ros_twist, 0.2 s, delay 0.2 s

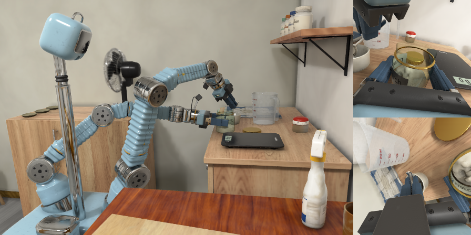R 391 -598 101, 38 -50 -78, -74 34 -58, 7. L 286 -567 51, 3 -99 -14, -100 -3 0, 83. Camera -916 -621 341, 95 22 -22, 21 -98 -4

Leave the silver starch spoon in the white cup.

right_twist: {linear: {x: -0.004, y: -0.001, z: -0.018}, angular: {x: 0.78, y: -0.02, z: -0.80}}
right_gripper: {position: 0.000}
left_twist: {linear: {x: 0.000, y: 0.000, z: 0.000}, angular: {x: 0.00, y: 0.00, z: 0.00}}
left_gripper: {position: 0.073}
